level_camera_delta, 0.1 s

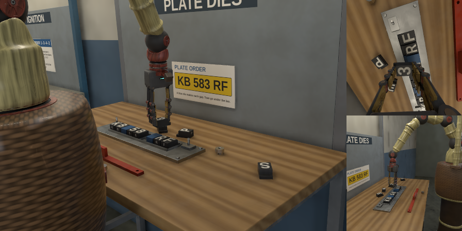R -68 344 1214, -3 100 6, -87 0 -49, 47. Base. Camera 440, -2 27 96, 100 6 0

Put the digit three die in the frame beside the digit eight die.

R459507497501481502492 B500500500
